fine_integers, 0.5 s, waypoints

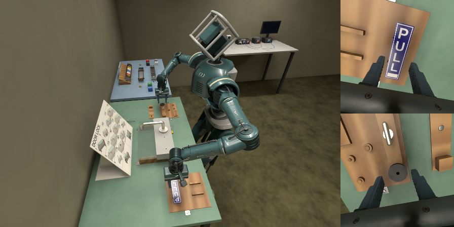R 335 -283 59, 0 1 -100, 100 1 0, 52. L 345 506 68, 0 -1 -100, 100 1 0, 47. Base. Camera 430 1019 887, -10 -80 -59, -99 13 -1
33476,-28255,5902,-22020,-22342,-153,5247,34539,50622,6802,22099,22232,-17,4727,0,0,0

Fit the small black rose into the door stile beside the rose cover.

33554,-28257,3721,-22022,-22349,-165,5247,34539,50626,6799,22098,22233,-17,4727,1,1,0
